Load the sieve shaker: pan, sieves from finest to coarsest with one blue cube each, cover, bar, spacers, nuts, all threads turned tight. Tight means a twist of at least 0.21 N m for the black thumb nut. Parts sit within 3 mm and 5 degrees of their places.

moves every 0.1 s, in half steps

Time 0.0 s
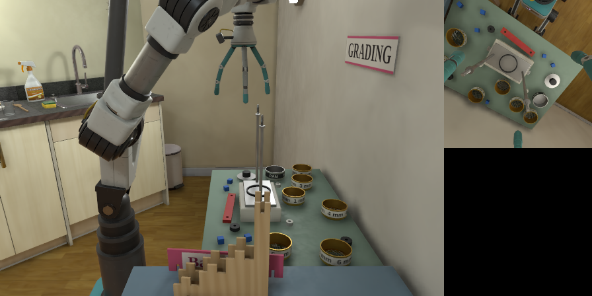C519 R518545507500600500499500600175t500404700i583548700m417548700e486485424

R499498502
R499500502
Re503498497
Re501492498
R497500503e499484496
Re499478496
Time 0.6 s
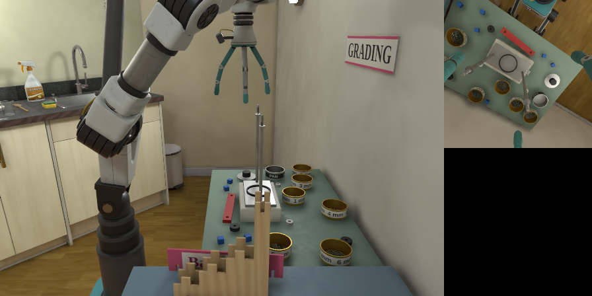C519 R518546507500600500499500600175t500404700i583548700m417548700e486484424

Re501474496
Re501470496
Re501468496
Re499466496
Re500466498
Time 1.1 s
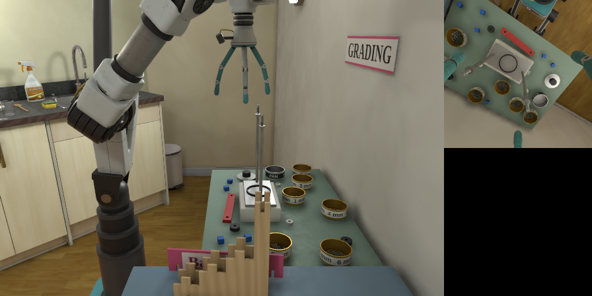C519 R518546507500600500499500600175t500404700i583548700m417548700e485477424

Re501466498
R499498502e501468498
R499498502e503470497
Re503476497
R497496503
